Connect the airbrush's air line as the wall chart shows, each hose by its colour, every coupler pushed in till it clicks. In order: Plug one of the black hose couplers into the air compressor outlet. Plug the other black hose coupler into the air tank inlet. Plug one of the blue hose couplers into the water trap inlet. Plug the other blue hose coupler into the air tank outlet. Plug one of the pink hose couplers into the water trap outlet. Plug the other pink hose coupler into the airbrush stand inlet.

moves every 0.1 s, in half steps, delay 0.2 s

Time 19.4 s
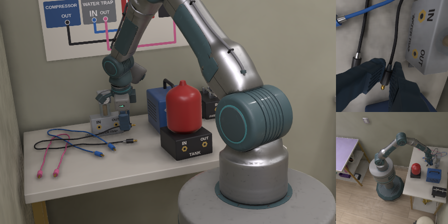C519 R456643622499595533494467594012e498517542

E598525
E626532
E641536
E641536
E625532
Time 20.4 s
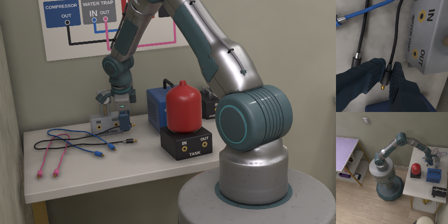C519 R456643622499595533494467594012e498517542

hold
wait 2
R508488496502492502500
R514478495502482502500
R527460490502468504500
R536448486502456504500
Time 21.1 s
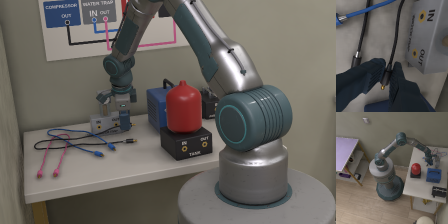C519 R457642622497594533491467594012e498517542

R544438483503448505500
R544436483503444505500
R544434484500442504500
R545436484499440506500
R548438483499440506500
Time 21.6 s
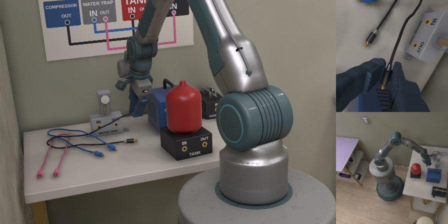C519 R466628618480593531456464582012e511506536

R549440485500440507500
R553442487502442507500
R559448489502442509500
R567460492502442510500
R576478496505442513500
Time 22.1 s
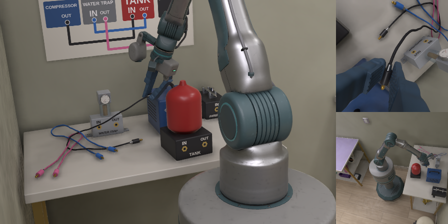C519 R478614615463591516424460551012e524499531

R582502497507444517500
R584522494509446520500
R580544491507450523500
R571562490505454526500
R552576492503458526500
